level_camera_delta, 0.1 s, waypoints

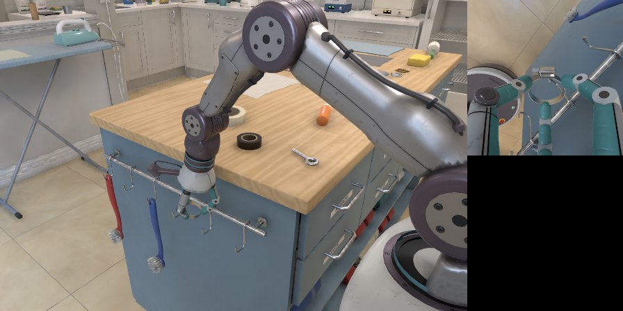R -93 467 636, -18 97 16, 47 -6 88, 36, tips 0 -23 123, 23 13 123, -22 12 123. Camera 1303, 0 47 88, 100 1 0

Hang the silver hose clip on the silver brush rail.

R500542512499515504485t500506497i491495497m508496497
